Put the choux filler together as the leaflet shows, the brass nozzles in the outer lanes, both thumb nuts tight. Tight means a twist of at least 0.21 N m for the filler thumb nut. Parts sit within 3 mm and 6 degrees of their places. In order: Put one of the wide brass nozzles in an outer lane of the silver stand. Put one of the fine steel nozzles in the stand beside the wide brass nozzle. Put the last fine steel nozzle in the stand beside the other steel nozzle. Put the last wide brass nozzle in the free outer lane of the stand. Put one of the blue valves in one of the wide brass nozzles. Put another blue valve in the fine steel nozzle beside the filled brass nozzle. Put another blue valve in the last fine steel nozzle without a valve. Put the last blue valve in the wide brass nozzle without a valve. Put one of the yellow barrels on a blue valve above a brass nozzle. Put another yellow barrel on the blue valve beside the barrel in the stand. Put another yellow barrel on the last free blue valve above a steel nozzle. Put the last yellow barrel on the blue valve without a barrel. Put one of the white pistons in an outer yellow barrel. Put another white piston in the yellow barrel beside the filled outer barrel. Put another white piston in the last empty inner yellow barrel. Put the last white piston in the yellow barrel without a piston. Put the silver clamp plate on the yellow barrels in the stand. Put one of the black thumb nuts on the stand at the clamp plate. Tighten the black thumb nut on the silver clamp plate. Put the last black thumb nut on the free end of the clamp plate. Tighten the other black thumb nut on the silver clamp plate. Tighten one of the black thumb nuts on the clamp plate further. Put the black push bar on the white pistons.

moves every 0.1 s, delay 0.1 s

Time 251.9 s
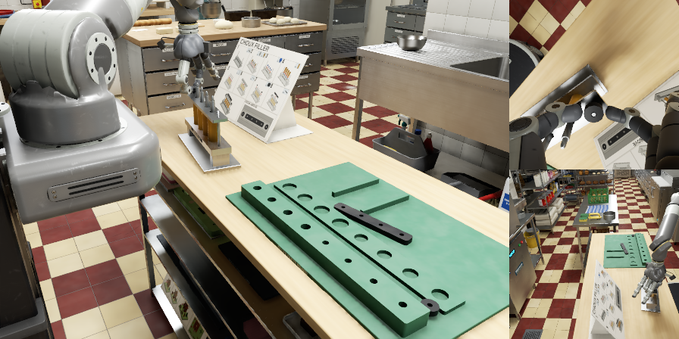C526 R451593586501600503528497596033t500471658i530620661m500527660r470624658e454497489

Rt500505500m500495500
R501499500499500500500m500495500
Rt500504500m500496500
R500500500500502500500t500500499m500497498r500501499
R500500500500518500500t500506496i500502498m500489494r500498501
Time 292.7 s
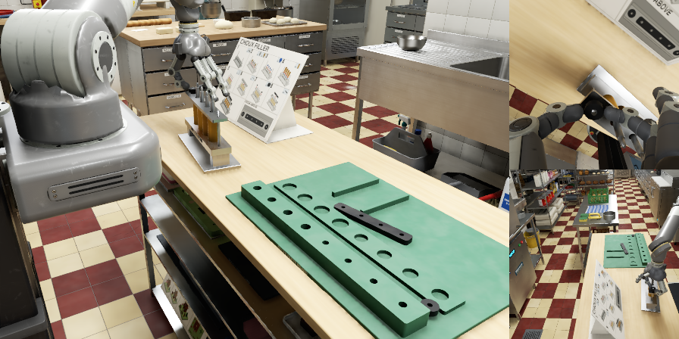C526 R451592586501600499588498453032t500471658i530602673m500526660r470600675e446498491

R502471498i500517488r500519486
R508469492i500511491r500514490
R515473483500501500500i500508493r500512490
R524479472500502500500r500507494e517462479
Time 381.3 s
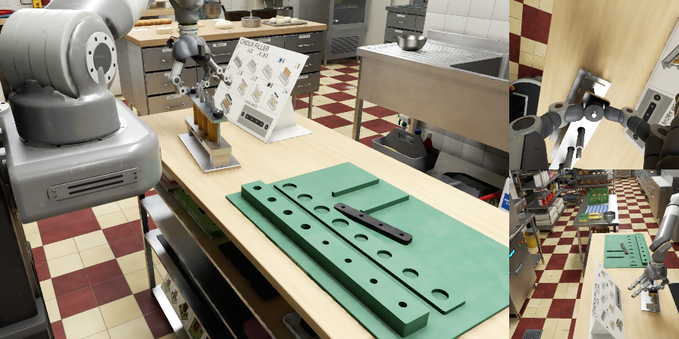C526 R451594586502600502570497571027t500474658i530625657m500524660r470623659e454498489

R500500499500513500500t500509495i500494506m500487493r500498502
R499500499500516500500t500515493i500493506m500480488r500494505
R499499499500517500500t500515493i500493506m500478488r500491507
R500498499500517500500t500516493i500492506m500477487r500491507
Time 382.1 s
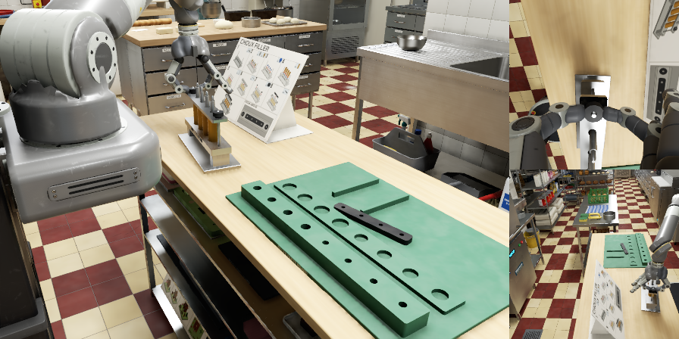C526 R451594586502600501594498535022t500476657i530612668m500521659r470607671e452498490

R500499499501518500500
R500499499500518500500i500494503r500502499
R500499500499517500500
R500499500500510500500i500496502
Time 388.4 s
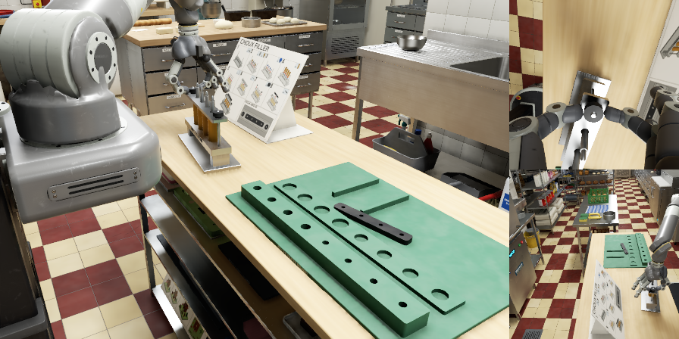C526 R451594586502600502576497565030t500472657i530599674m500525659r470602673e453498490

Ri500518488r500517488
Ri500511492
Ri500507495r500505496
Rt500505500i500507494m500495500r500506496
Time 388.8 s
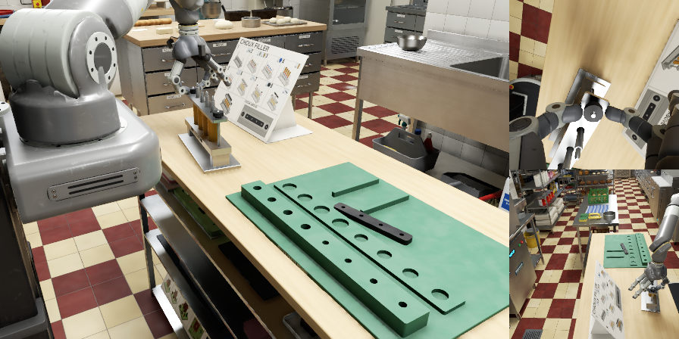C526 R451594586502600502570497572032t500471657i530619662m500526660r470620661e454498489

R500500499500501500500i500505496
Rm500495500
R500500500500501500500t500499500i500501499m500499499
R500500500500502500500t500505498i500497502m500489495r500496503
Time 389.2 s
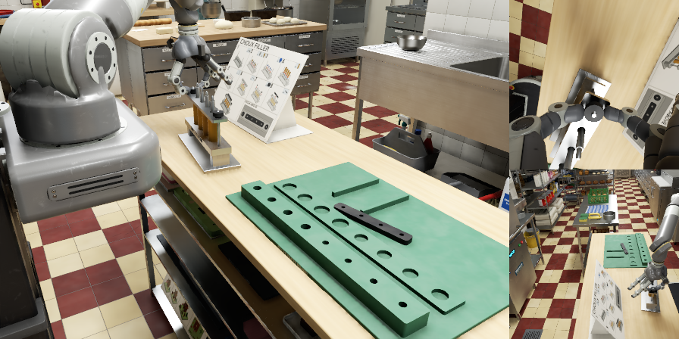C526 R451594586502600502570497571027t500474658i530625657m500524660r470625657e454498489

R500500500500508500500t500511494i500494505m500480489r500493506
R500500500500514500500t500515492i500493506m500476486r500493506
R500499499500516500500t500514493i500492506m500478487r500492506
R500499499500517500500t500515493i500492506m500477487r500492506
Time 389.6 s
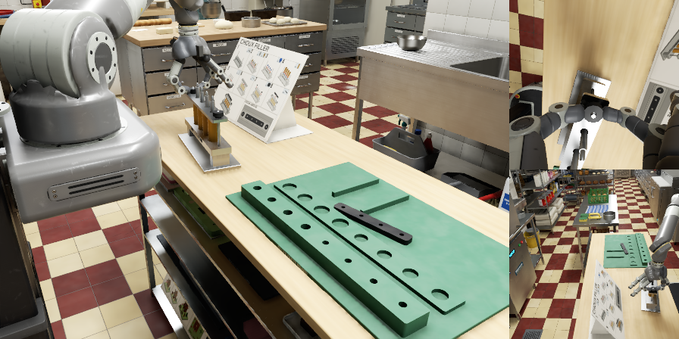C526 R451594586502600502580497560023t500475656i530619662m500521659r470618662e453498490

R500498500500517500500i500492506m500477488r500492506
R500499500500517500500i500492505r500492505
R500499500500518500500i500492505r500492505
R500499499500518500500i500492505r500492505
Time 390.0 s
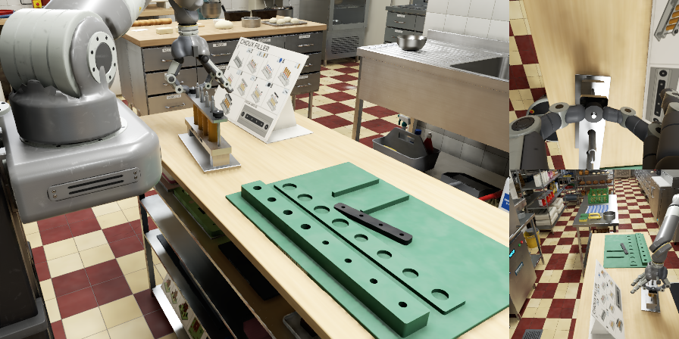C526 R451594586502600501593498537022t500476657i530609669m500521659r470608669e452498490

R500499499500518500500i500492505r500492505
R500499500500518500500i500492504r500493504
R500499500500518500500
R501500499500516500500
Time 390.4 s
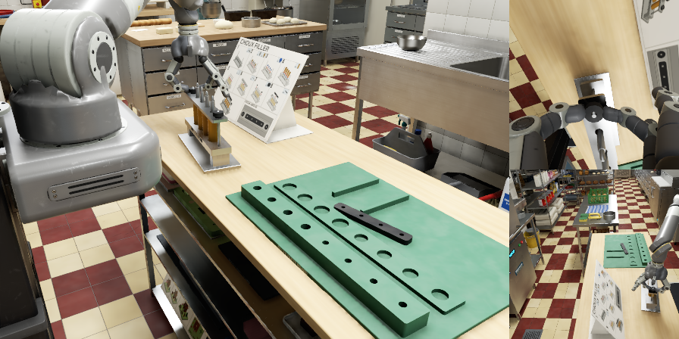C526 R451594586502600500599498512023t500476657i530599675m500522659r470600675e450498490

R501500497500510500500i500496501m500476487
hold
hold
R500499499500500500500
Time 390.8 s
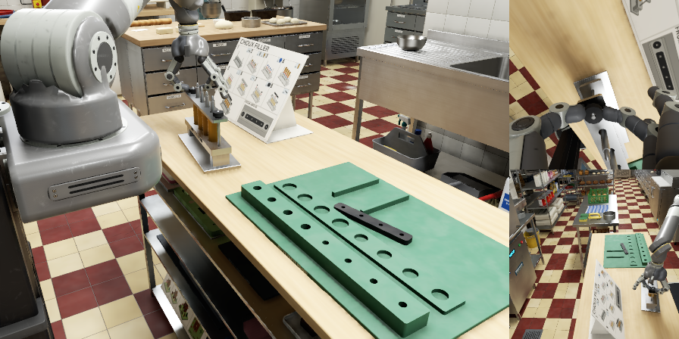C526 R451594587502600500600498500022t500476657i530594676m500521659r470599675e449499491

hold
hold
hold
R500499499
hold
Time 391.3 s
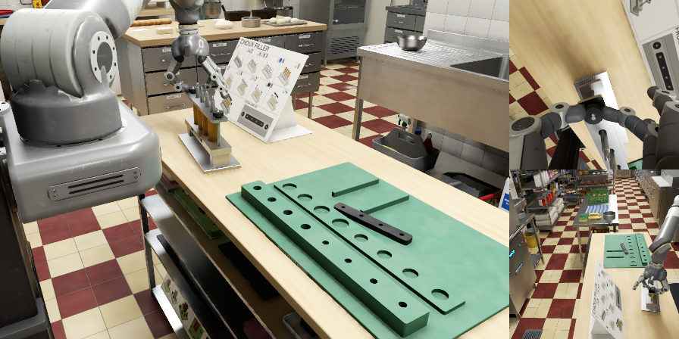C526 R451594587502600500600498500022t500476657i530594676m500521659r470599675e449500491

hold
hold
R500499499
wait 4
R500499497500501500500t500507497m500488495
R500499495t500499500m500499500
Rt500498500m500501500
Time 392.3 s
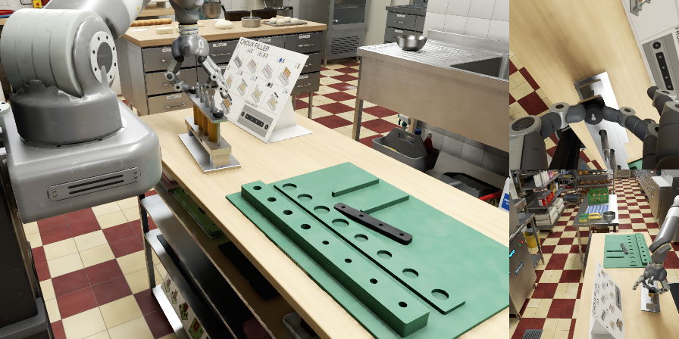C526 R451594587502600500600498499022t500476657i530594676m500521659r470599675e449500491

R500500496500496500500t500498500m500502500
R500501497500477500500t500497500m500502499
R500500499500458500500t500497500i500502499m500503499r500502499
R500500500500451500500i500504498r500503498
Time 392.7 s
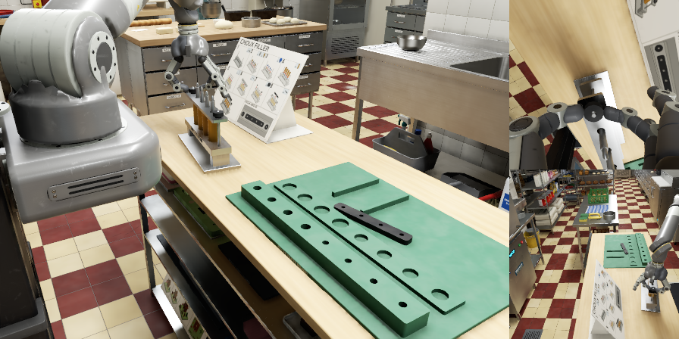C526 R451594586503600500599497514028t500473657i530594676m500524660r470599675e450498490

R500499500500453500500t500499500i500505498r500505497
R500499500500470500500i500516492r500514491
R500500500500490500500i500519489m500501501r500516490
Rt500500501i500516490r500516489
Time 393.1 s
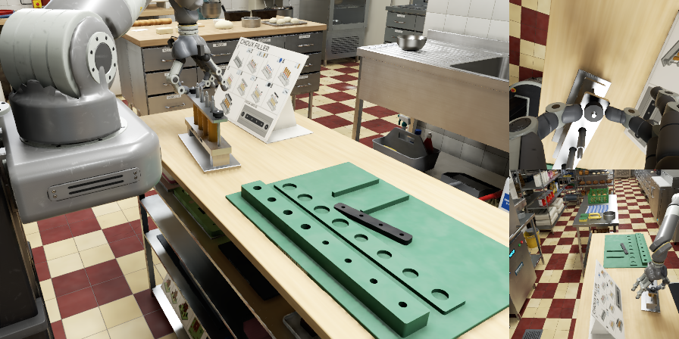C526 R451593586502600502571497570032t500471657i530601673m500526659r470604672e453497490

Ri500514490r500512491
Rt500504500i500511491m500497500r500509492
Rt500505500m500495500
Rt500505500m500495500
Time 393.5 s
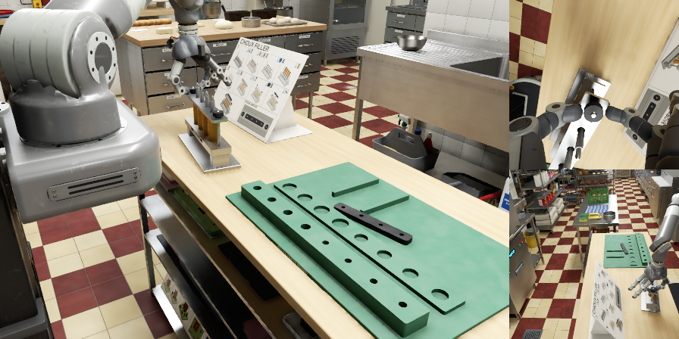C526 R451594586502600502570497571032t500471658i530621660m500527660r470622660e453497490

Rt500499500m500495500
R501500500500501500500t500501499i500500501m500496498r500500501
R501500500500507500500t500507496i500497503m500487493r500496504
R500500499500514500500t500514493i500493506m500479488r500493506
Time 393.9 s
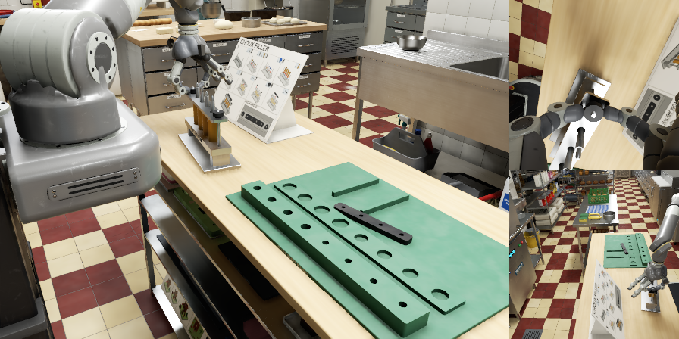C526 R451594586502600502571497571027t500473658i530625657m500523660r470625657e453497490

R500499499500517500500t500515492i500493506m500477487r500493506
R500499500500517500500t500516493i500492506m500476487r500492506
R500499500500517500500i500492506r500492506
R500498499500518500500i500492506r500492506
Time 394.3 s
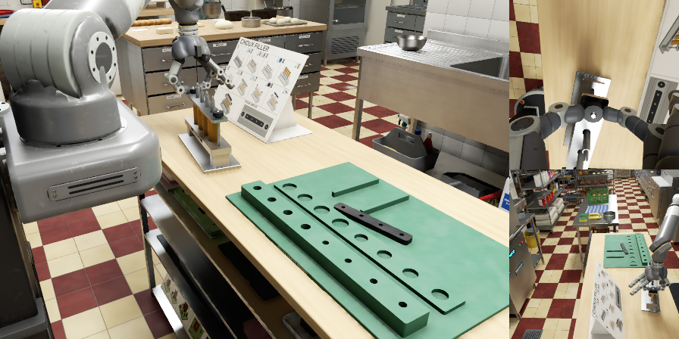C526 R451594586502600501585497552023t500475657i530617663m500521659r470617663e451498490

R500499499500518500500i500492505r500492505
R500499500500517500500i500492505r500492505
R500499500500511500500i500492505r500492505
Ri500492505r500492505
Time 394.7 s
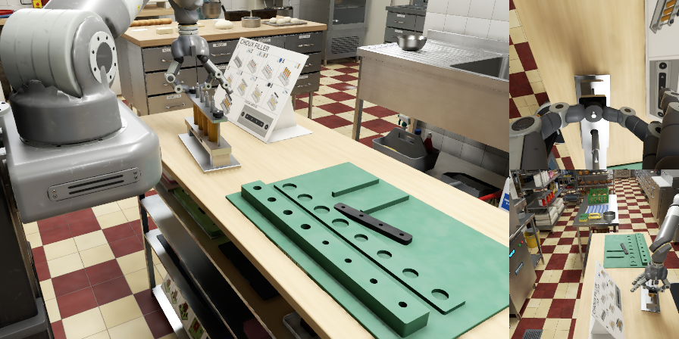C526 R451594586502600500596498527022t500476657i530607670m500521659r470607670e450498490

Ri500493504r500493504
hold
Rt500512494i500498501m500481491r500499500
R500499499500502500500t500505498i500501499m500492497r500501499
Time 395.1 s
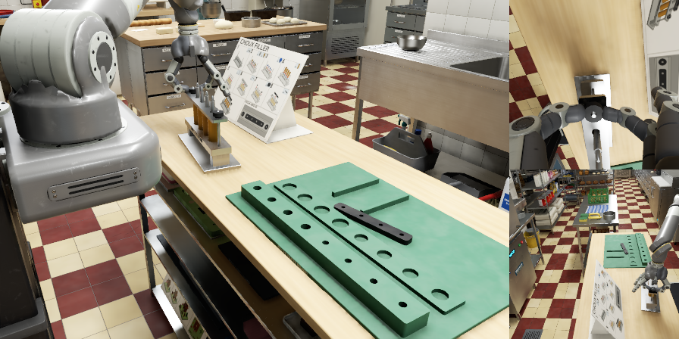C526 R451594586502600500597498525022t500476657i530599675m500521659r470599675e450498490

Rt500499500i500502499m500500501r500503499
Rt500498500m500501500r500502499
R501500500500499500500t500497499m500502499
R500500500500486500500t500497500m500502499
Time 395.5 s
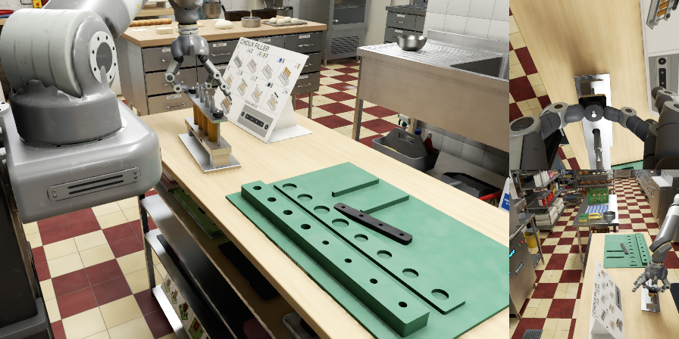C526 R451593586503600500597497524026t500474658i530601674m500523660r470601674e450498490

R500500500500472500500t500497500m500502499
R500500500500466501500t500498500e510500497
R501500500500467500500t500499500i500502499m500501500r500502499
R501500500500479500500i500512492m500501500r500512492
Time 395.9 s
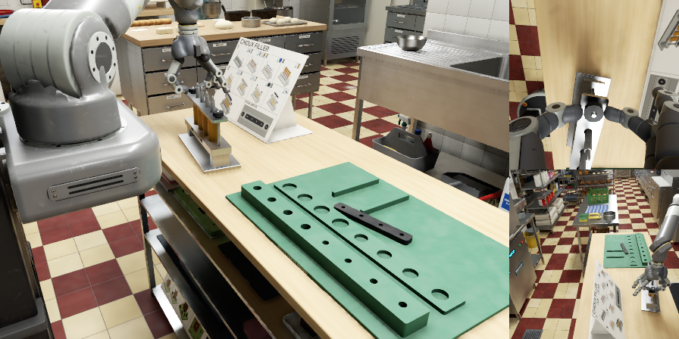C526 R451594586502600501582498557031t500471657i530601674m500525659r470601674e452498490

Ri500515490m500502501r500516490
Ri500516489r500516489
Ri500513490r500513490
Rt500504500i500510492m500497500r500509492
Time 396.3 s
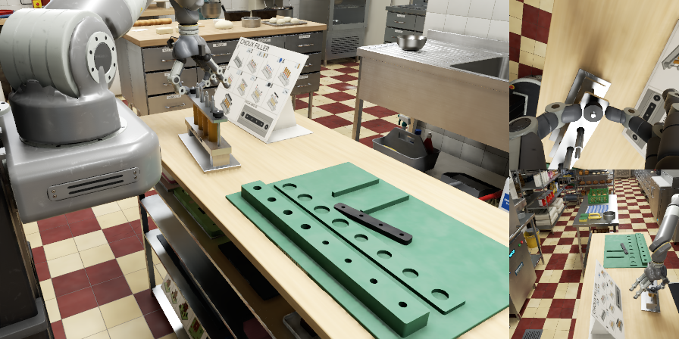C526 R451594586502600502570498571033t500470657i530615665m500526660r470615665e453498490

Rt500506500m500495500
R499499499
Rt500499500m500495500
R500500500500501500500t500501499m500496498r500500501
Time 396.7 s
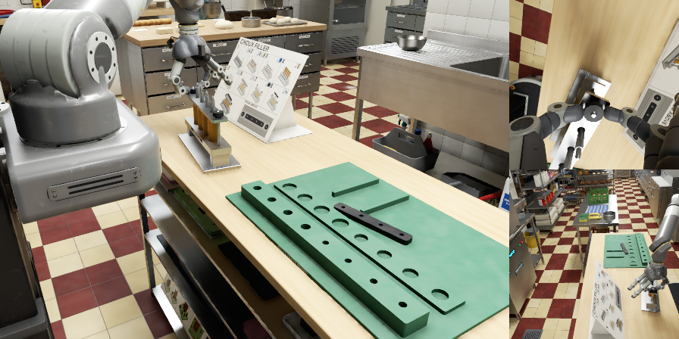C526 R451594586502600502570498571027t500474658i530624657m500524660r470624657e453498490

R500500500500507500500t500507496i500495504m500486493r500496504
R500500499500514500500t500514493i500493506m500479488r500493506
R500499499500517500500t500515493i500493506m500477487r500493506
R500499499500518500500t500515493i500492506m500476487r500492506
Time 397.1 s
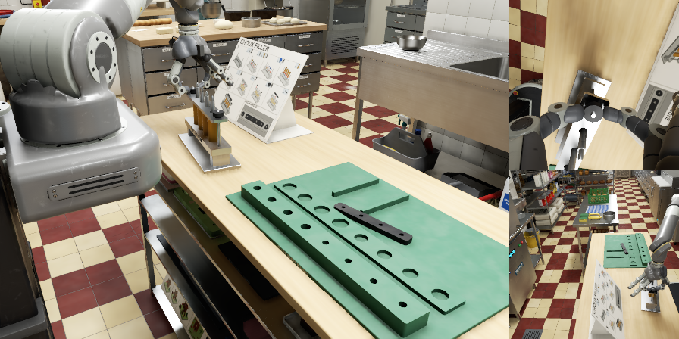C526 R451594586502600501578498563024t500474657i530621660m500522659r470621660e452498490

R500499499500518500500i500492506m500476487r500492506
R500499500500518500500t500515493i500492506r500492506
R500499500500518500500i500492505r500492505
R500499499500518500500i500492505r500492505
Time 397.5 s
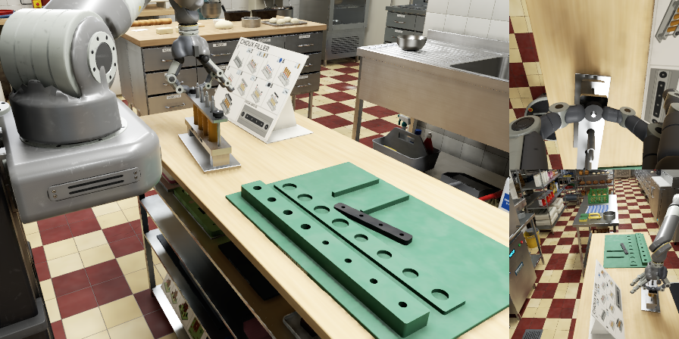C526 R451594586502600501592498539022t500475657i530612667m500521659r470612667e451498490

R500499499500518500500i500493504r500492505
R500499499500517500500i500492504r500492505
R500499500500512499500
Ri500494503r500497501
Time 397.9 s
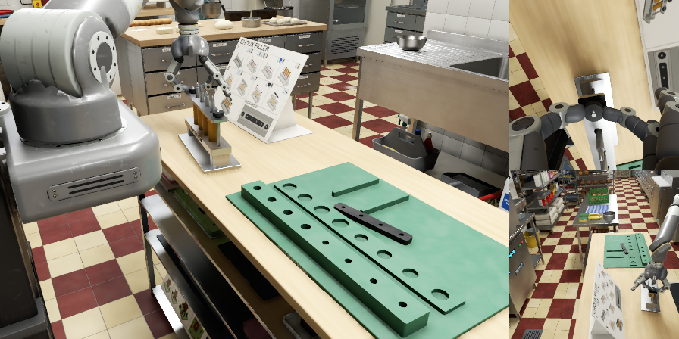C526 R451594586502600500599498514023t500475657i530603673m500521659r470603673e450498490

Ri500495502r500499500
hold
Rt500512494m500480490r500498501
Rt500505498i500501500m500492497r500499501
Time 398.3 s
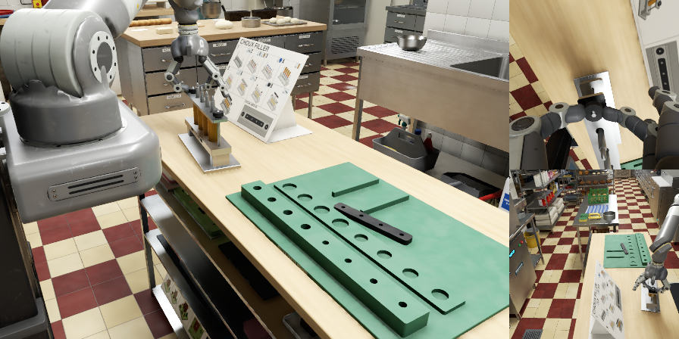C526 R451594586503600500599497511023t500475657i530595676m500521659r470599675e449498490

R500500500500503500500t500499500i500503499m500500501r500500501
R500500500500502500500t500498500m500501500r500501500
R500500499t500497500m500502500
R500495499t500496500m500503499
R500489499t500491500i500512493m500510499r500510494
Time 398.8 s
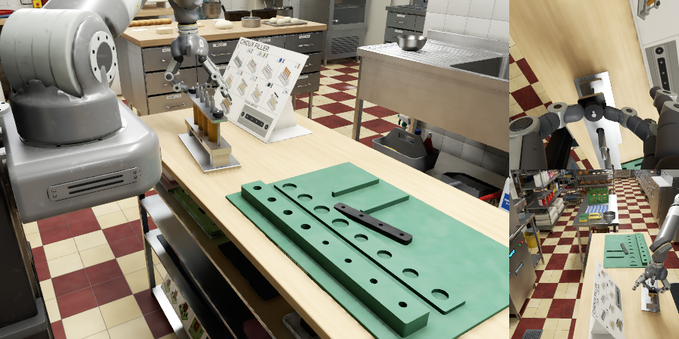C526 R451593586503600500599497510028t500473658i530598675m500524660r470599675e449498490

R500483499i500517490r500517489
R501479499t500495500i500516490m500506500
R505478494500499500500i500515489r500512491
R510478487i500511491r500511491
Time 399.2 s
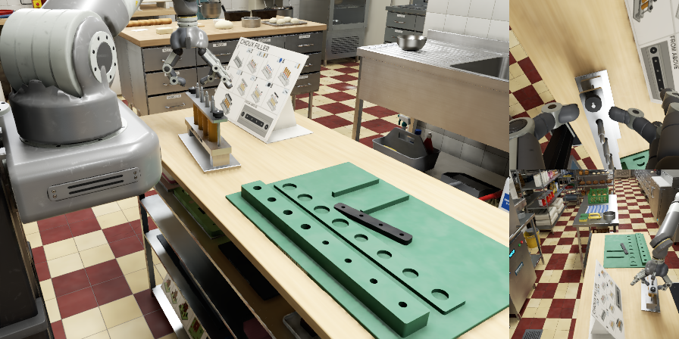C526 R451587586503600500600497509044t500465657i530612667m500533659r470613667e449494489

R518478477500498501500i500509493e518467480
R526481467500496501500r500506495e524461474
R534486460500495500500e524460469
R537491455499495500500
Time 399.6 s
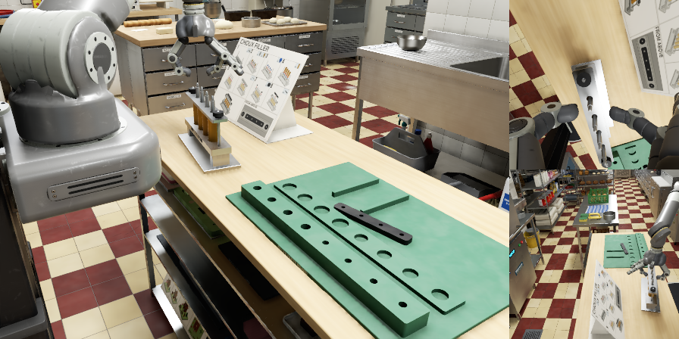C526 R459578576502600501599497513045t500465657i530625657m500533660r470623658e456480480

R537496453499495500500
R539499453499495500500
R539502454499494501500
R539505454499493500500
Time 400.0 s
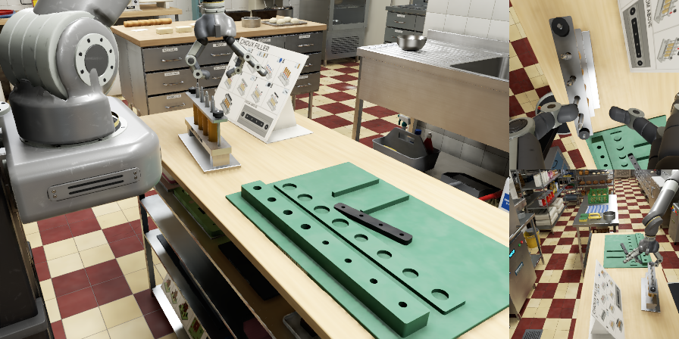C526 R476575555503600501598497521045t500465657i530624657m500533660r470624657e465464465

R538507454499493500500
R538508454499494500500
R539510454499494500500
R539511455500493500500e519493474
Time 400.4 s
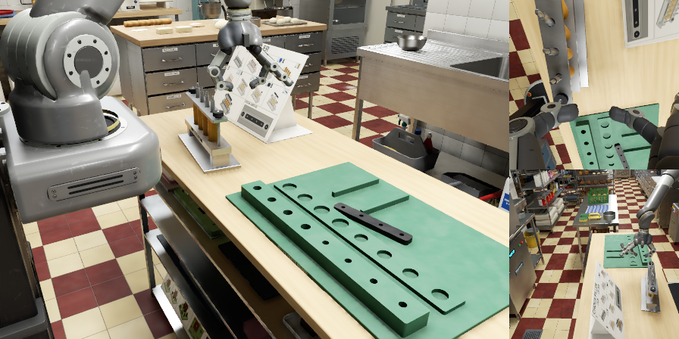C526 R493578535503600501595497532045t500465657i530624657m500533660r470624657e472457452

R538512455500493500500
R538513455499493500500
R538514455499493500500
R538515456500493500500
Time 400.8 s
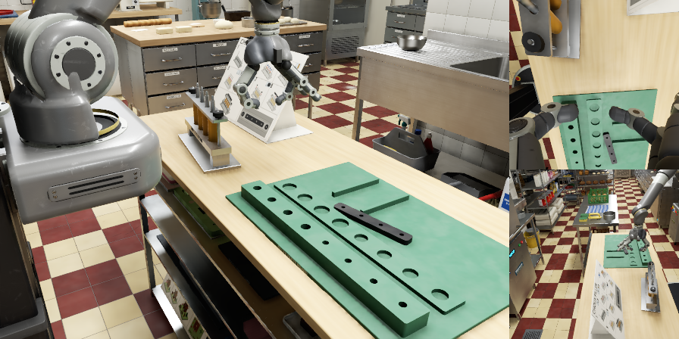C526 R510584514503600502591497542045t500465657i530624657m500533660r470624657e480454441

R538516455500493500500
R538517455500494500500
R538518456500494500500
R537518457499494500500
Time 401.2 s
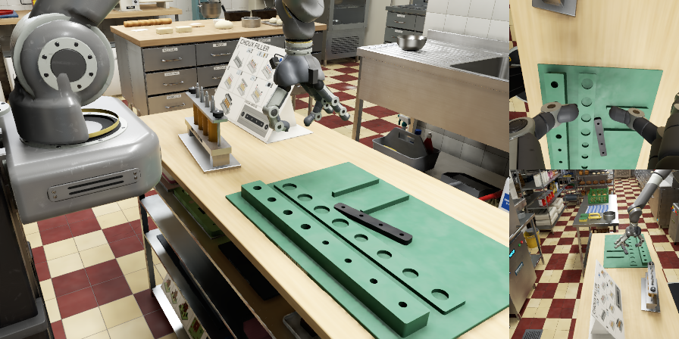C526 R527591494502600502585497552045t500465657i530624657m500533660r470624657e488455431

R537519457499494499500e523510479
R537520457500494499500
R537521457500495500500
R536522458500495500500
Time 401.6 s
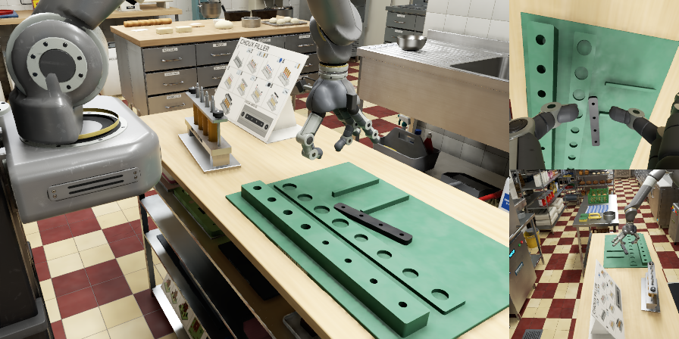C526 R544600475502600502580497560045t500465657i530624657m500533660r470624657e498459422

R535524462500496499500
R531526465500497499500
R523526474500497500500
R516526483
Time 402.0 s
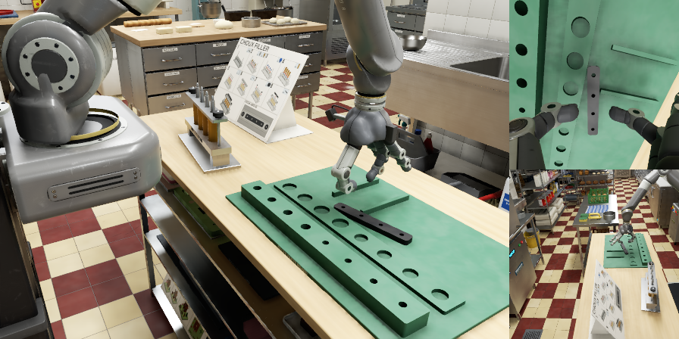C526 R559611458502600502575497566045t500465657i530624657m500533660r470624657e508467413

R508521492
R502515497500500499500
R499508500
hold
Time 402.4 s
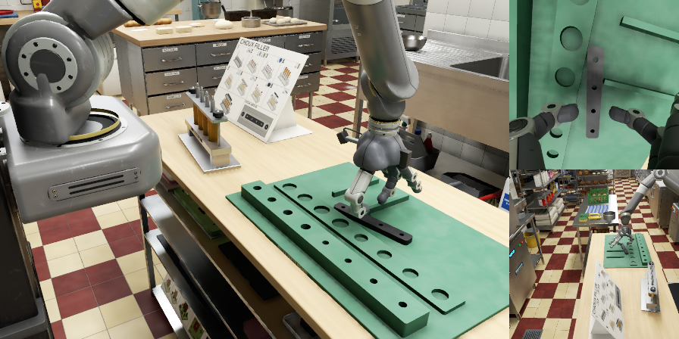C526 R564620453501600502574497567045t500465657i530624657m500533660r470624657e514474412

hold
R501502500500499499500
R501506501
R501511501
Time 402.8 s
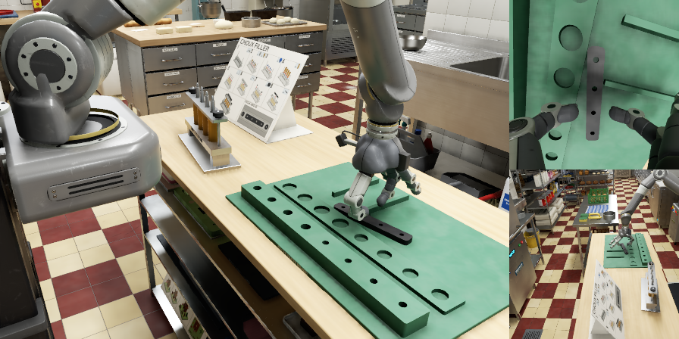C526 R564621453502600502574497567045t500465657i530624657m500533660r470624657e514475412

R500514501
R500512500
R500508500
R500504500
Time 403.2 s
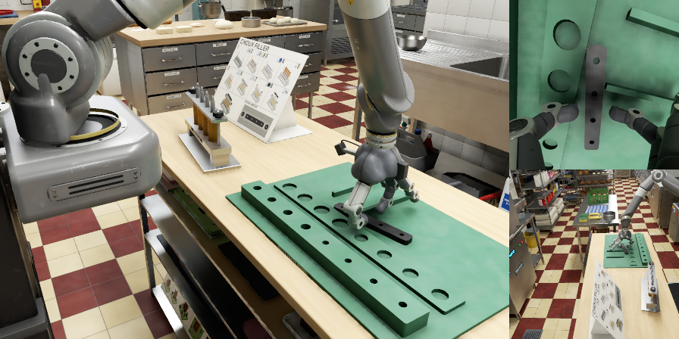C526 R564627453502600502574497568045t500465657i530624657m500533660r470624657e516478414

hold
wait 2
Rt500507500m500496500
hold
Rm500496500
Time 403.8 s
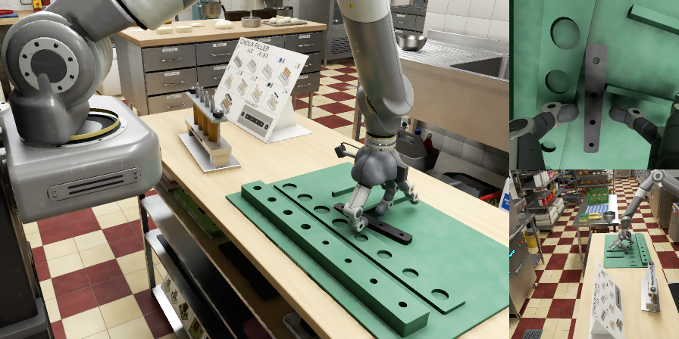C526 R564628453503600502574497568043t500466657i530624657m500532660r470624657e517479414

Rt500504500m500496500
Rm500496500
Rt500502500m500496500
Rt500502500m500496500
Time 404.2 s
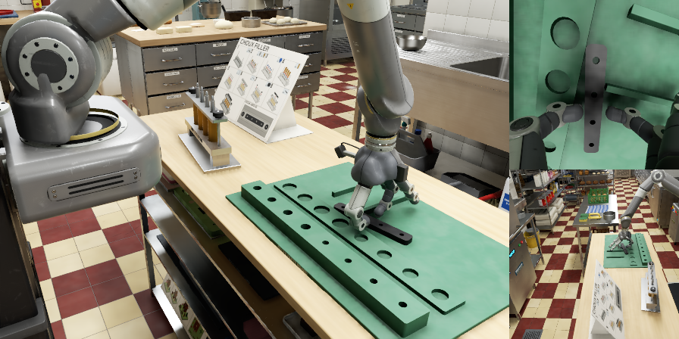C526 R564628453503600502574497568032t500472658i530624657m500527660r470624657e517479414

Rt500503500m500496500
Rt500503500m500496500
Rt500504500m500496501
Rm500496501
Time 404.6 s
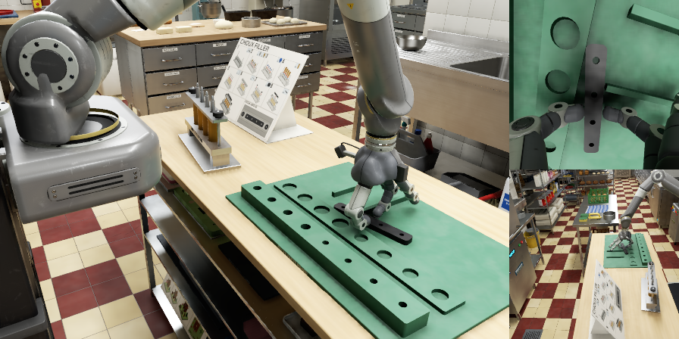C526 R564628453503600502574497568025t500474658i530624657m500522659r470624657e517479414

Rt500504500m500496500
Rt500499500m500498500
Rt500503498i500499501m500493497r500498502
Rt500506496i500495504m500487493r500494505
Rt500510494i500491507m500483490r500493506
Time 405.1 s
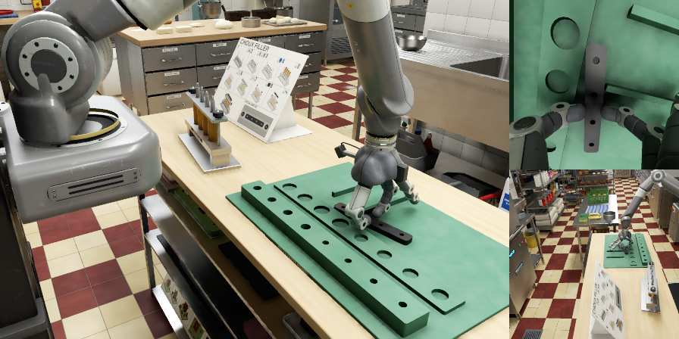C526 R564628453503600502574497568020t500476658i530624657m500519661r470624657e517479414

Ri500492507r500492506
Rt500512494i500492506m500481490r500492506
Ri500492506r500492506
Ri500492505r500492505
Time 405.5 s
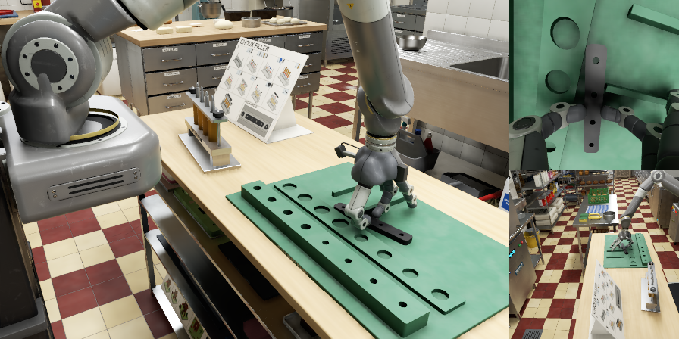C526 R564628453503600502574497568020t500476658i530615665m500519661r470615665e517479414

Ri500492505r500492505
Ri500492505r500492505
R500499500i500492505r500492505
R500498499500500500500i500492505r500493504
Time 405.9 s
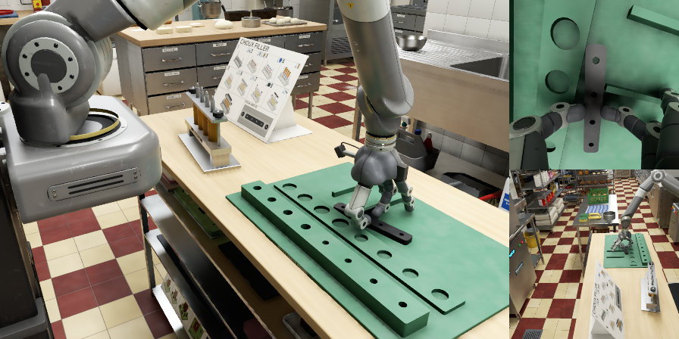C526 R564628453503600502573496568020t500476658i530609669m500519661r470606671e517479414

R500498499
R500497499
R500496499
R500494499r500498501
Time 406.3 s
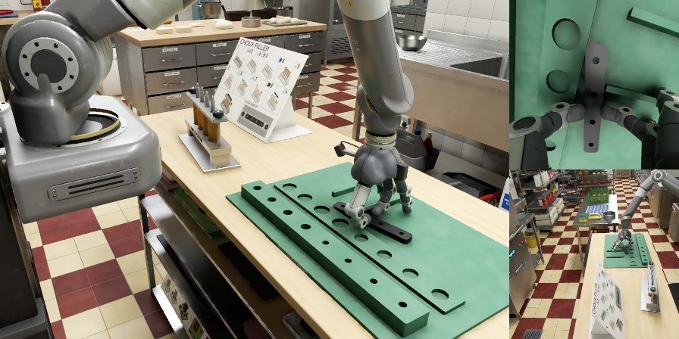C526 R564627453503600502573496568020t500476659i530603673m500519661r470599675e516478414

R501492500
R501491500
R500491500
R499494500
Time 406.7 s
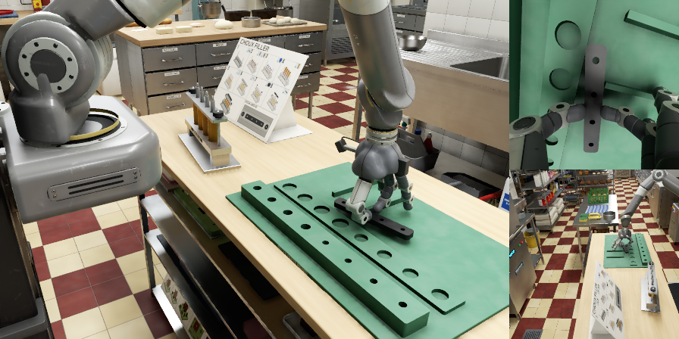C526 R564624453503600502573496568020t500476659i530601674m500519661r470598675e515476413

hold
R500499500
hold
hold
R499494501500499500500
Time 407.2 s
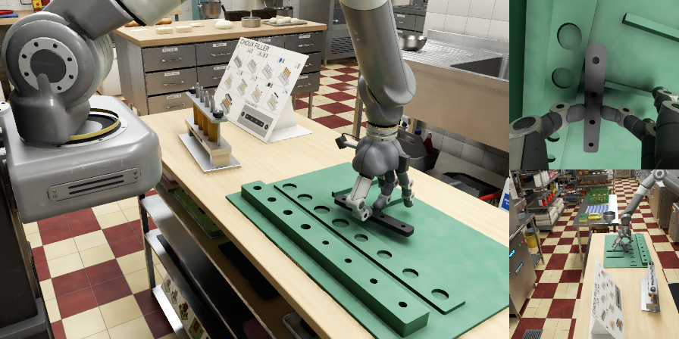C526 R564622453503600502573496568020t500476659i530601674m500519661r470598676e514475413

R497488503500497500500
R491481507500495500500
R484477513500492500500
R476473520499487500500
